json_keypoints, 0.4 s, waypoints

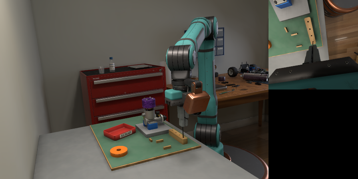R 436 403 87, 0 0 -100, -100 -4 0, 2. Camera 803 1072 372, -28 -94 -20, -95 30 -8
{"arm": {"points": [436.1, 403.1, 207.3, 446.9, 403.5, 87.2, 424.5, 402.6, 87.3]}}

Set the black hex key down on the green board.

{"arm": {"points": [435.9, 402.8, 201.0, 445.7, 403.3, 80.9, 425.6, 402.5, 81.0]}}
